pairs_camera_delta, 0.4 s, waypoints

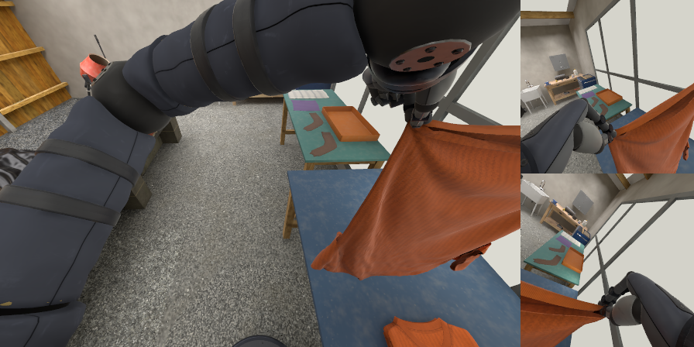R 689 -85 266, 16 44 88, 24 -88 40, 0, tips 14 42 125, 23 49 125, 7 52 126, -10 43 56, -22 42 51. L 225 -81 261, 54 52 66, -21 84 -49, 0, tips 12 -43 123, 22 -43 123, 7 -54 126, -10 -43 56, -22 -42 51. Base. Head 4 43. Camera 1652, 0 -73 -69

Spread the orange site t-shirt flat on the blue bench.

R: position x=+57 y=+27 z=-19 rotation rx=-0.6 ry=+4.7 rz=+0.3 thumb thumb_x=+5 thumb_y=+35 thumb_z=-18 index index_x=-5 index_y=-16 index_z=-8 middle middle_x=-3 middle_y=-18 middle_z=-10 ring ring_x=+0 ring_y=+0 ring_z=+0 little little_x=+1 little_y=-1 little_z=+0 | L: position x=+57 y=+32 z=-25 rotation rx=-0.9 ry=+1.7 rz=+0.0 thumb thumb_x=+7 thumb_y=-32 thumb_z=-17 index index_x=-3 index_y=+12 index_z=-6 middle middle_x=-2 middle_y=+17 middle_z=-9 ring ring_x=+0 ring_y=+0 ring_z=+0 little little_x=+0 little_y=+0 little_z=+0 | base forward=+0 left=+0 turn_left=+0.0
